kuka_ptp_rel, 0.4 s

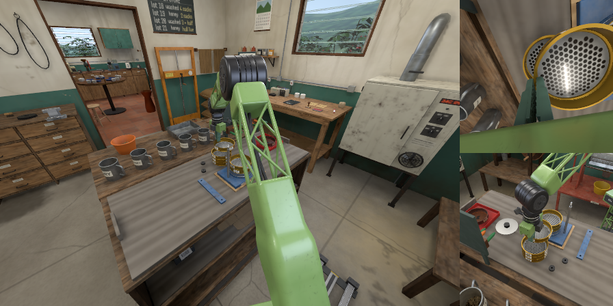R joints -6 42 79 0 58 -115, 973 89 155, 1 0 -100, -86 -51 -1, 4. Torso joints 619. Base. Head -10 33. Camera 28 179 681, 83 -15 -55, -18 -98 0

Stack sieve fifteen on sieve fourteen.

PTP_REL {A1 2.48, A2 -6.32, A3 11.15, A4 -0.01, A5 -4.82, A6 -2.46}
GRIP(0.0)
